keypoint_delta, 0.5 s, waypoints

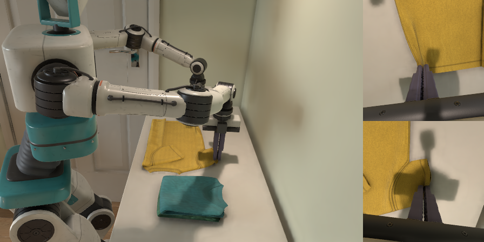R 161 615 927, 0 100 0, 100 0 -3, 4. L 88 615 1205, 0 100 0, -100 0 2, 2. Base. Camera 630, 2 45 89, 100 -5 0

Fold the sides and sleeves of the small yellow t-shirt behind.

R496490500499500499508499499 L495497500510500500501499500 B500500500
